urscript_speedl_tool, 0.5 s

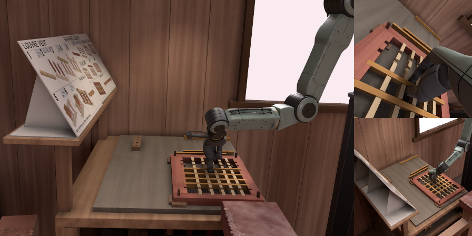R 158 541 1294, 7 100 0, 8 -1 100, 0, tips 19 41 149, 22 68 151, 8 53 85, -13 49 76. Base. Camera 592, 1 26 97, 100 -5 0

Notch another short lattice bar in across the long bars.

speedl(in_tool([0.000, 0.000, 0.004, 0.00, 0.00, 0.00]), a=5)
rq_move(244)
set_thumb([-0.002, -0.015, 0.002])
set_index([-0.002, 0.017, 0.002])
set_middle([0.000, 0.000, 0.000])
set_ring([0.000, 0.000, 0.000])
set_base([0.000, 0.000, 0.000])
